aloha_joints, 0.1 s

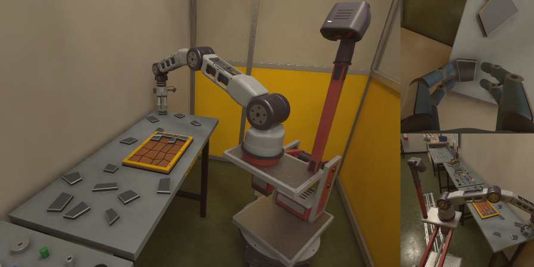R joints 89 64 47 0 69 -145, 304 -763 37, -1 0 -100, 56 83 0, 51, tips 18 -33 147, 18 33 147, -18 33 146, -18 -34 147. Torso joints 361. Base. Camera 1051 476 546, -59 -68 -43, -76 65 2
[1.562, 1.122, 0.826, -0.007, 1.196, -2.537, 0.40, 0.018, -0.033, 0.147, 0.018, 0.033, 0.147, -0.018, 0.033, 0.146, -0.018, -0.034, 0.147, 0.361, 0.000, 0.000, 0.000]

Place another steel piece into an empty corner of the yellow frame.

[1.562, 1.125, 0.833, -0.008, 1.185, -2.536, 0.41, 0.018, -0.034, 0.147, 0.018, 0.033, 0.147, -0.018, 0.034, 0.146, -0.018, -0.033, 0.147, 0.361, 0.000, 0.000, 0.000]
